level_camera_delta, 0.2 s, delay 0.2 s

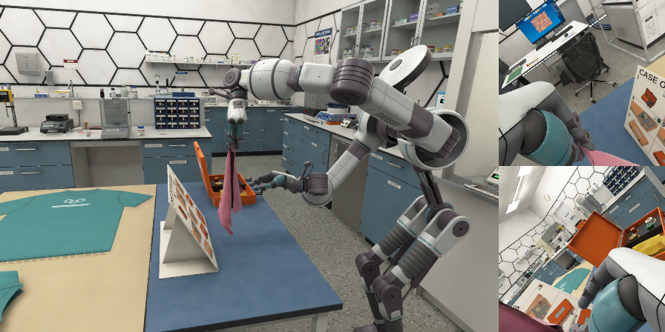R 39 442 1238, -91 19 -38, -39 0 92, 12, tips 22 35 152, 23 80 154, 9 54 91. L -48 255 1153, -1 100 0, -18 0 98, 0, tips 13 -58 150, 32 -56 153, 9 -56 79. Base. Camera 1445, 1 28 96, 100 -3 0

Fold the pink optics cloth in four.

R456509489498479502504t500497501i499503501m500500501 L500500500t509489496i496512494m500500500 B500500500
